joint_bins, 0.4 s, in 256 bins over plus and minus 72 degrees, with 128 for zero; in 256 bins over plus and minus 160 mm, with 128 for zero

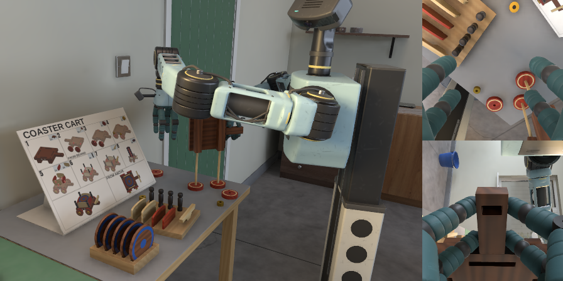R joints 84 77 -110 105 -11 87 66, 306 -189 208, -47 88 -5, -1 6 100, 19, tips 20 -18 130, 19 17 130, -19 17 130, -19 -18 130. L joints 98 21 -84 85 -84 101 5, 489 53 242, 0 3 -100, 51 -86 -2, 65, tips 19 41 131, 19 -41 131, -19 -41 131, -19 41 131. Torso joints 681. Base. Camera 157 1051 533, 17 -94 -28, -98 -20 5

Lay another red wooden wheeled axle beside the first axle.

126 120 117 119 131 129 113 9 128 128 128 128 128 128 128 128 128 128 128 128 128 128 128 128 128 128 128 151 128 128 128 128 128 128 128 128 128 128 128 128 127 128 128 128
